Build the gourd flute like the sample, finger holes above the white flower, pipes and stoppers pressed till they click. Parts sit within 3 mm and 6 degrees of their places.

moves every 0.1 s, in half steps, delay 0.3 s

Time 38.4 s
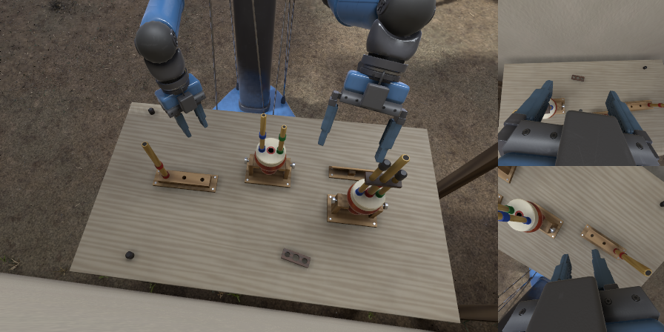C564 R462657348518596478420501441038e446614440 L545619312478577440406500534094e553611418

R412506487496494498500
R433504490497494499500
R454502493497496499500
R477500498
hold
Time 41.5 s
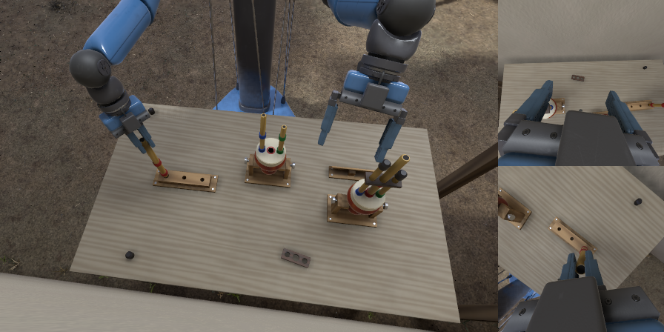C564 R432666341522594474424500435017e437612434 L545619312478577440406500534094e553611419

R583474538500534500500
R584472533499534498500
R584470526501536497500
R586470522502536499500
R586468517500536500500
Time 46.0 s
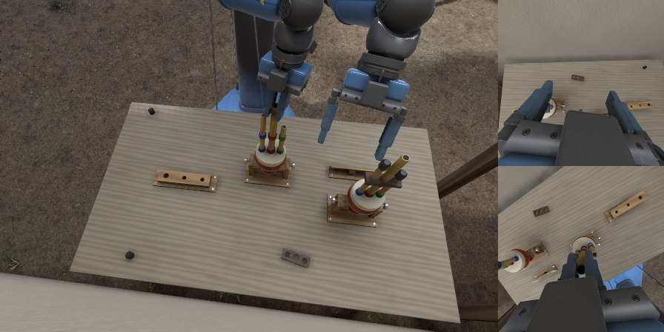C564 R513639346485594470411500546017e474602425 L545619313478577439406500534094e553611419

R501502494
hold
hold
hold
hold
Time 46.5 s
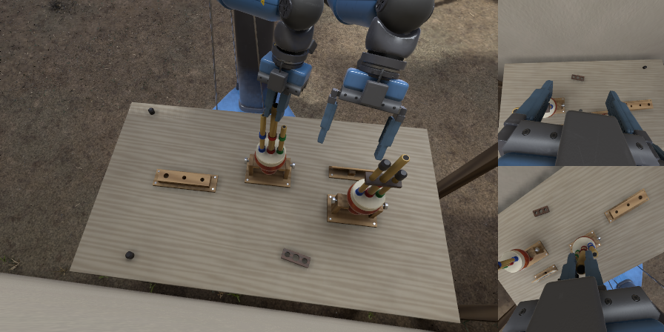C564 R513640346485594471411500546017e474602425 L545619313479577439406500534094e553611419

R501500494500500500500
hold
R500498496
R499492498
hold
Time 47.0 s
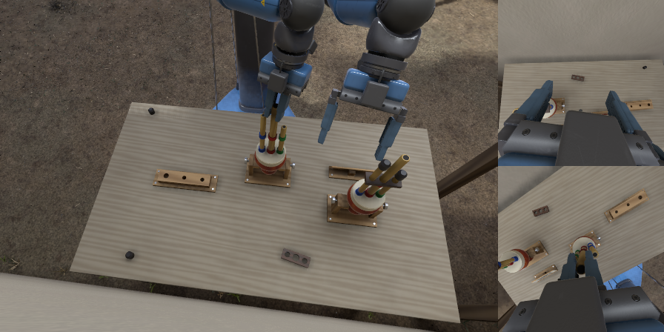C564 R513640346485594471411500546017e474602424 L545619312479577439406500534094e553611419

hold
hold
R498498501
hold
hold
hold
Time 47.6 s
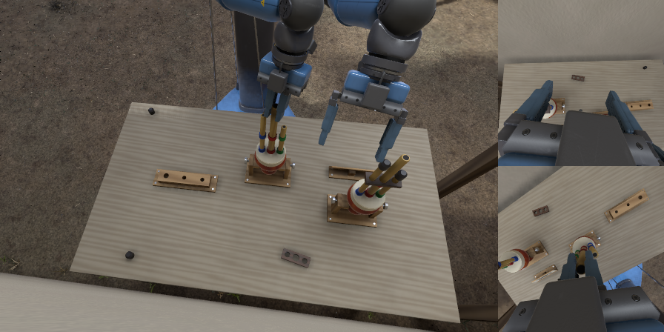C564 R513640346485594471411500546017e474602425 L545619312478577440406500534094e553611419

R500500500500500500500
hold
hold
hold
R500500500500500500513
R499496498
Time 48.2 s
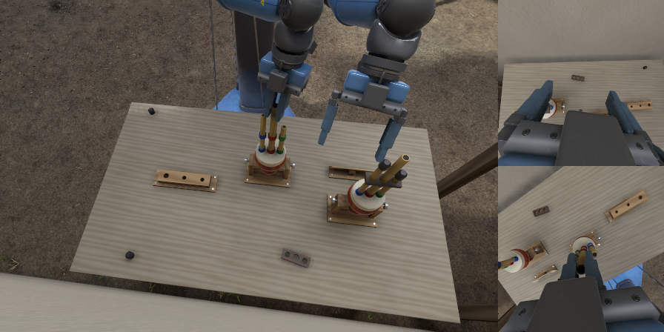C564 R513640346485594470411500546017e474602425 L545619312478577440406500534094e553611419

R499494498
hold
hold
hold
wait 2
R502478499 L492504484
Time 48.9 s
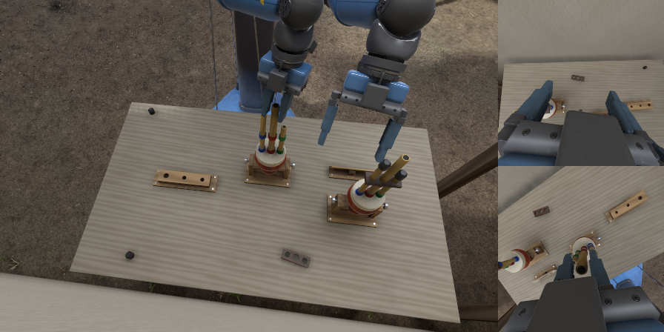C564 R513639346485594470411500546030e474602425 L545619312478577440406500534094e553611419

R499454498500500500513 L484510463
R489438493 L475514445502500499500
R473438484498498501500 L470518429
R445460468497494502500 L468520421502500499500
R422488454495492503500 L465520421503500501500
R412502449493492504500 L467518424502500499500
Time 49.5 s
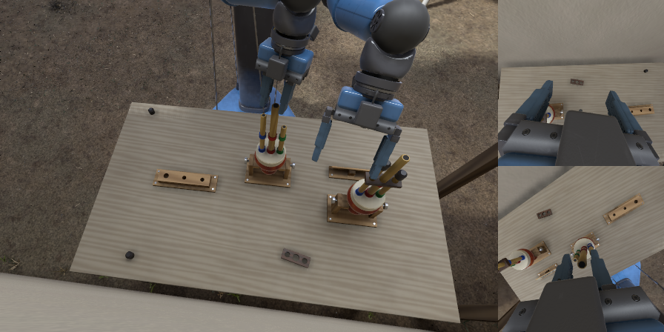C564 R511628345485594470411500546041e475601423 L541622303479577440406500534094e552608413

R410504450490492504500 L470516432502500499500
R410502450492490503500 L478510450
R412500449492490503500 L487506468
R413500451490492504500 L493502485
R413500450492492505500 L498500497
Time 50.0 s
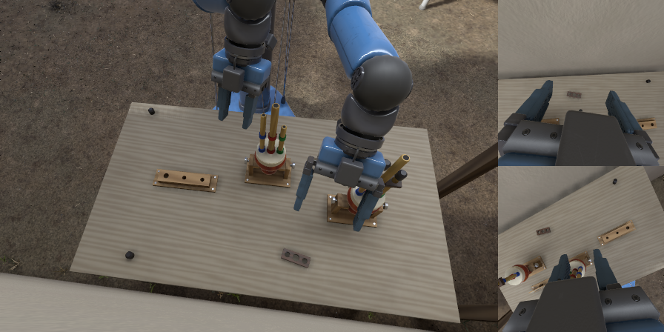C564 R489626332485592463408501539043e467602420 L533627282479579442406500534094e549598396

R413500450493492504500
R413498448492492503500
R412498449492490503500
R412498449492490503500
R412498449491492501500
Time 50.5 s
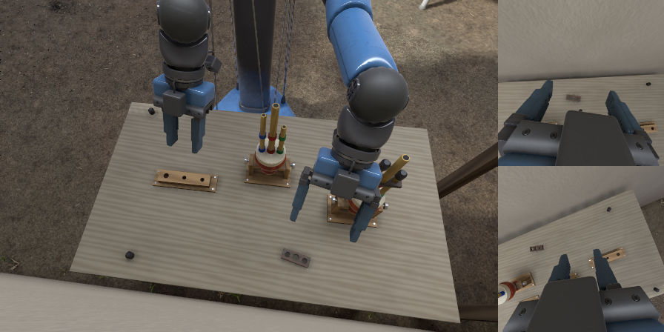C564 R465626317486588456405500531043e456603417 L532628279479578442406500534094e548595392

R415498449491492501500
R413498451492492503500
R413496451492492503500
R415496449492490503500
R415496449491490501500
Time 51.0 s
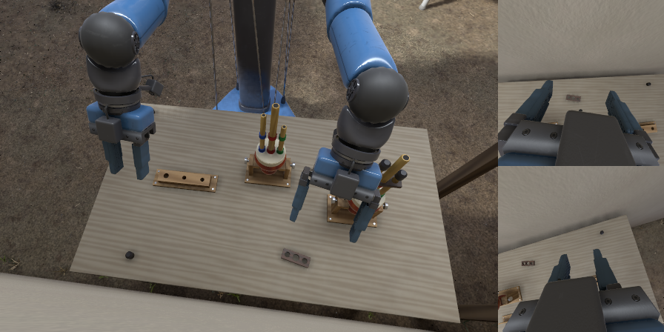C564 R441626303489585448402501522043e446600411 L531628279479578442406500534094e548595392

R418496452491492501500
R426496456492494503500
R442496468494494501500
R463496478496496500500
R484498489
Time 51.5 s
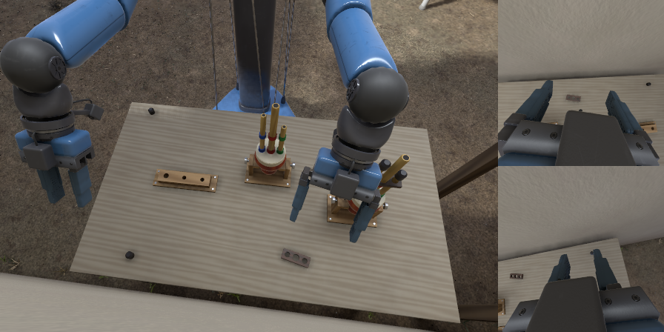C564 R417625289492581441401500514043e435592402 L531628279479578442406500534094e548595392

R496498498
R501498502
hold
hold
hold
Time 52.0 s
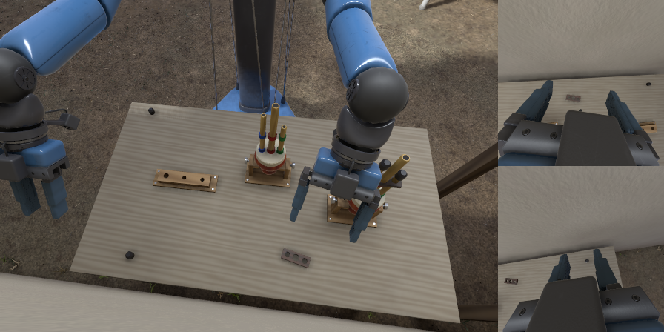C564 R410625285493579439401500511043e430587398 L531628279479578442406500534094e548595392

R501502502 L500500500
R501506502e500508500 L500506500e501506497
R500514500e500516500 L501514502e499514498
R500522500e500524500 L501522502e499522498
R500528500e500530500 L500528500e499530498
R500536500e500538500 L500536500e499536498
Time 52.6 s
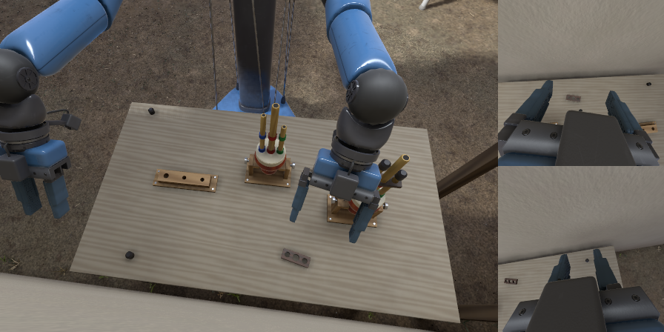C564 R410626285493579439401500511043e430588399 L531629279479579442406500534094e548595392

R500542500e500540500 L500542500e499540498
R500548500e501542502 L500548500e500540500
R500548500e501542502 L500548500e500540500
R501542502e500542500 L501542502e500540500
R501538502e500540500 L501538502e500540500
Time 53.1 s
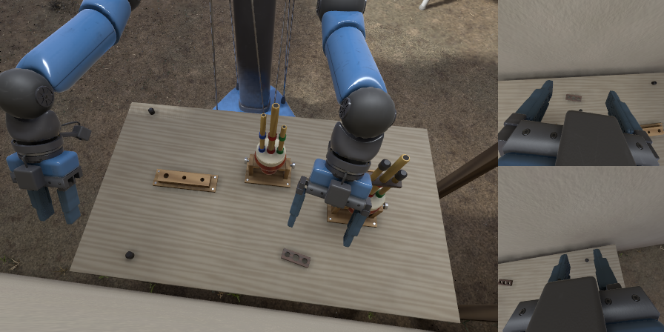C564 R410636285493579439401500511043e430597398 L532639279479579442406500534094e548604392

R501538502e500540500 L501538502e499538498
R500538500e500540500 L498540501e499538498
R500540500e500540500 L498540501e499540498
R500538500e500540500 L500538500e499538498
R498536501e500540500 L500536500e501538497
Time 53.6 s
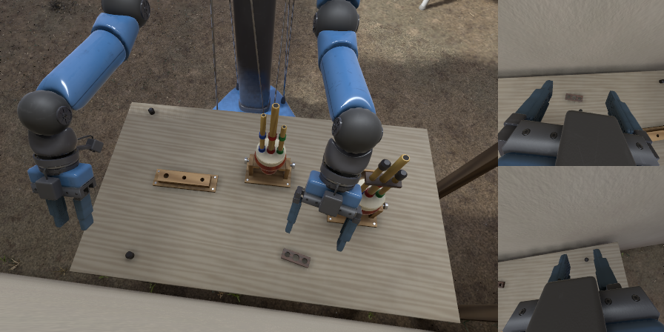C564 R410648285493579439401500511043e430608399 L532651279479579442406500534094e548615392

R498538501e500540500 L501538502e499538498
R501540502e500540500 L501538502e500538500
R501538502e500540500 L500538500e499538498
R500536500e500540500 L500536500e499538498
R500536500e500540500 L500536500e499538498
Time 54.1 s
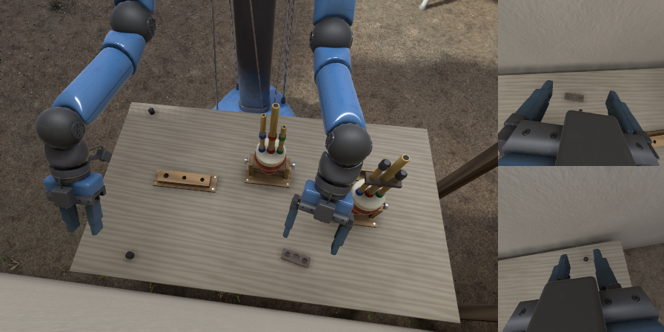C564 R410659285493579439401500511043e430619399 L532662279479579442406500534094e548626392

R500540500e500540500 L500540500e500538500
R500540500e500540500 L501540502e500538500
R500538500e500540500 L499538503e500538500
R501534502e500540500 L500536500e499538498
R501538502e500540500 L500538500e499538498
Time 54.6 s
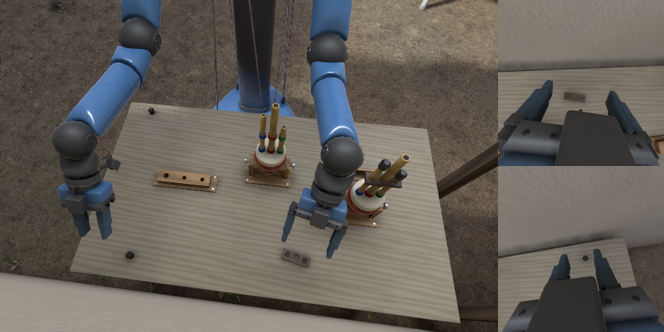C564 R410671285493579439401500511043e430630399 L532673279479579442406500534094e548637392

R500538500e500540500 L500536500e499538498
R500538500e500540500 L501538502e499540498
R500538500e500540500 L500540500e500540500
R500538500e500540500 L500540500e499540498
R500540500e500542500 L498538501e499540498
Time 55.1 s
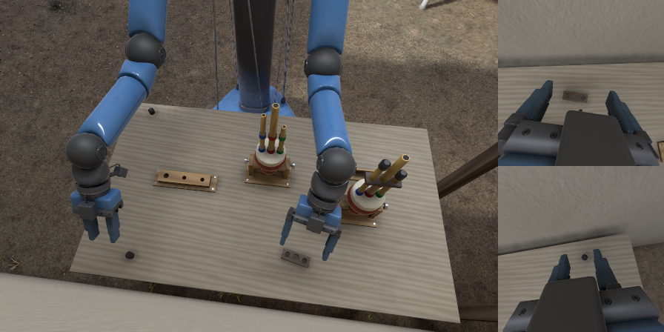C564 R410681285493579439401500511043e430641399 L532684279479579442406500534094e548648392

R500540500e500542500 L499538503e500540500
R499540503e500542500 L501540502e500540500
R499538503e500540500 L500540500e501538497
R500538500e500540500 L500538500e499538498
R500538500e500540500 L500538500e499538498
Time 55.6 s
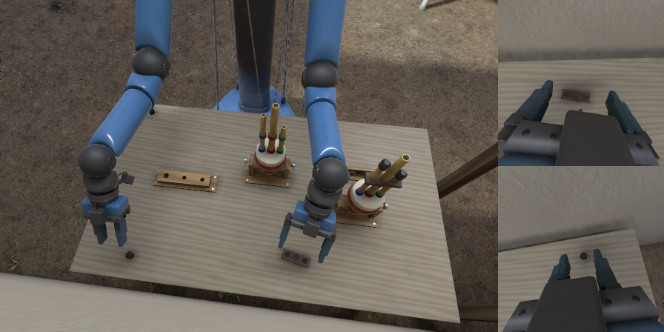C564 R410692285493579439401500511043e430652398 L531695279479579442406500534094e548659392

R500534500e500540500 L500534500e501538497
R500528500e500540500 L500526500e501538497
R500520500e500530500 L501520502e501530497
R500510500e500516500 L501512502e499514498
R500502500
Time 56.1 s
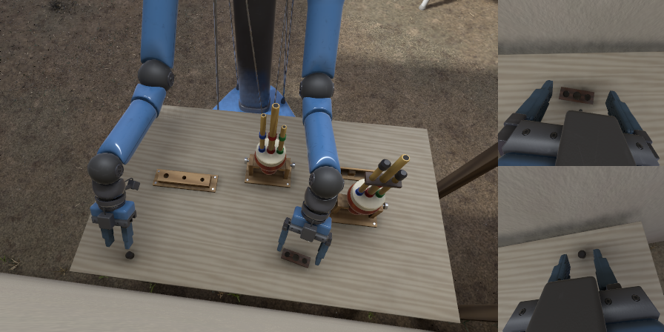C564 R410703285493579439401500511043e430663399 L532706279479579442406500534094e548670392

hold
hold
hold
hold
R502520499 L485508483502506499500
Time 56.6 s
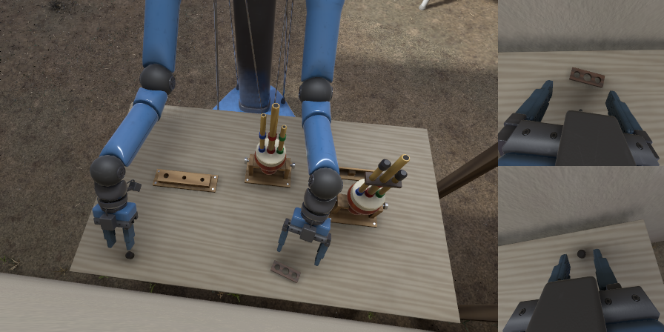C564 R410705285493579439401500511043e430667398 L532708279479578442406500534094e548674392

R503540493 L467518466502514499500
R503554489 L461534456502514499500
R500556486 L464548457500512500500
R500548486 L476546468
R500534488 L489538483500502500500
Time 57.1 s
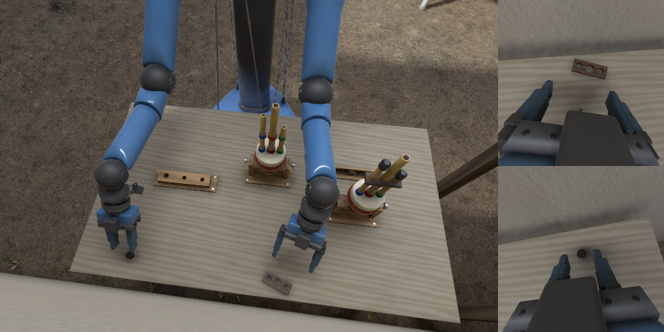C564 R410711284493579439401500511043e430667398 L527711274476579444408500540094e547670388

R500516496 L497522495
hold
L500500500
hold
hold
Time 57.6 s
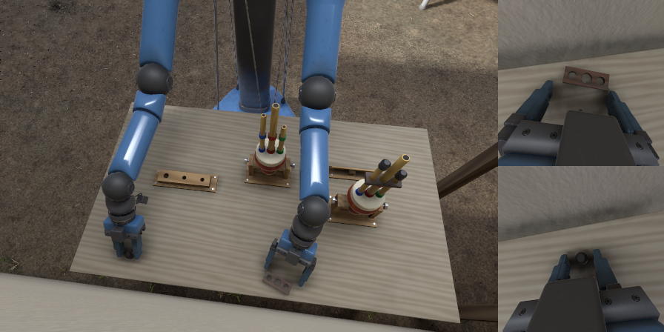C564 R410720281493579439401500511043e430663394 L523720268473579445410500544094e545659379

hold
R500498500
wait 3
Re500508500 Le499512503
hold
hold
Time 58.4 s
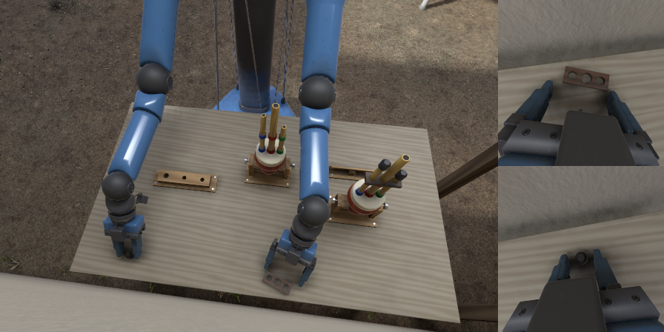C564 R410720281493579439401500511043e430663394 L523720268473579445410500544094e545659378

Re501508502 Le499508503
hold
Re501512502 Le499514503
L500498500
Re501512502 Le499514503
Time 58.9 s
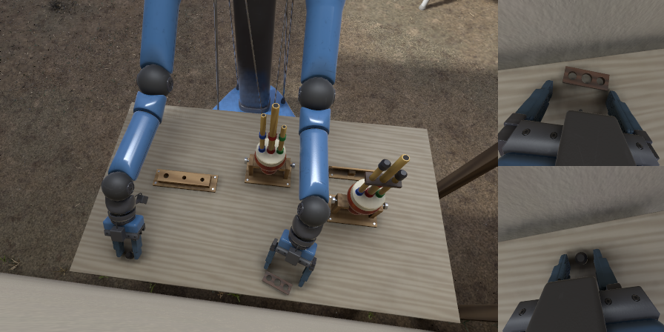C564 R410720281493579439401500511043e430664394 L523720268473579445410500544094e545661379

hold
Re501512502 Le499514503
hold
R500500500e500514500 Le501514502
Re500514500
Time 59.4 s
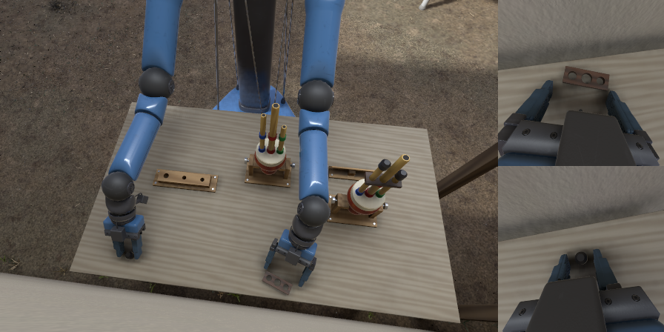C564 R410720281493579439401500511043e430667395 L523720268473579445410500544094e545665379

hold
Re500510500 Le500510500
hold
Re501512502 Le500512500
hold
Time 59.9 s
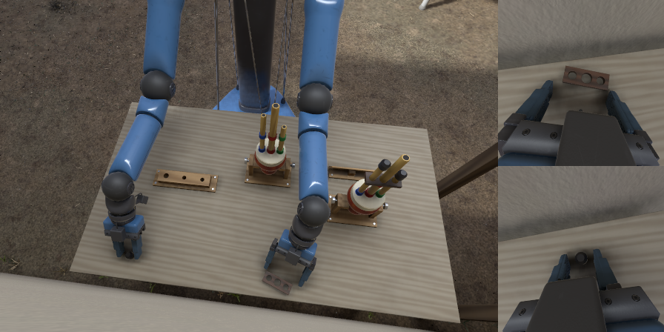C564 R410720281493579439401500511043e430670395 L523720268473579445410500544094e545668380

Re500512500 Le500512500
hold
Re500510500 Le500510500
hold
hold
